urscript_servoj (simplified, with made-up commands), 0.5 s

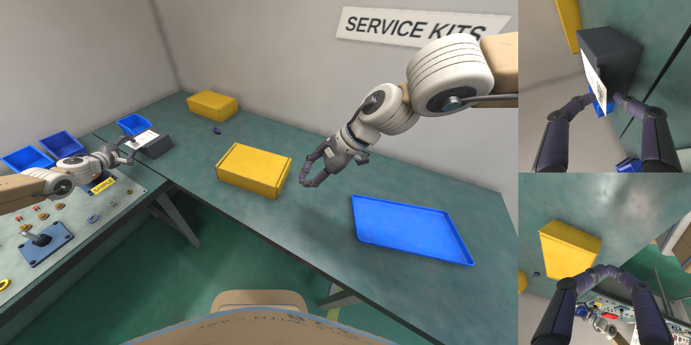R joints 122 33 -116 114 -46 14 -2, 405 -119 970, 14 40 -91, -99 6 -13, 0, tips 0 -6 146, 0 7 147. L joints 74 54 -115 56 16 -1 93, 655 516 873, 93 -4 -37, -36 18 -92, 25, tips 0 21 145, 0 -21 147. Torso joints 463. Base. Head 0 48. Camera 105 1 1330, 66 0 -75, 0 -100 0
right: servoj([2.1273, 0.5685, -2.0273, 1.9878, -0.8002, 0.2443, -0.0398])
right: rq_move(255)
right: set_thumb([0.000, -0.006, 0.146])
right: set_index([0.000, 0.007, 0.147])
left: servoj([1.2956, 0.9401, -2.0021, 0.9793, 0.2843, -0.0236, 1.6301])
left: rq_move(204)
left: set_thumb([0.000, 0.021, 0.145])
left: set_index([0.000, -0.021, 0.147])
set_torso([0.463])
set_base([0.000, 0.000, 0.0000])
set_head([-0.0016, 0.8393])

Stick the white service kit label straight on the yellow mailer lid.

right: rq_move(254)
right: set_thumb([0.000, -0.003, 0.144])
right: set_index([0.000, 0.002, 0.145])
left: servoj([1.2976, 0.9368, -1.9999, 0.9779, 0.2792, -0.0266, 1.6301])
left: set_index([0.000, -0.022, 0.146])
set_base([0.000, 0.000, -0.0003])
